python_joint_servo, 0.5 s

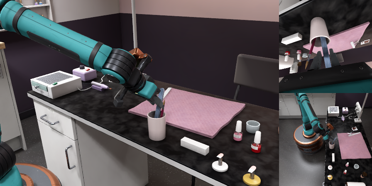R joints 16 -1 115 46 49 -81, 714 -58 130, 52 42 -75, -63 78 1, 27. Camera 635 -939 529, 2 93 -38, 100 -4 -5
arm.servo_j([0.275, -0.011, 2.009, 0.810, 0.852, -1.412])
arm.gripper.move(0.027)

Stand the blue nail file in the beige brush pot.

arm.servo_j([0.282, -0.025, 2.008, 0.801, 0.859, -1.410])
arm.gripper.move(0.033)
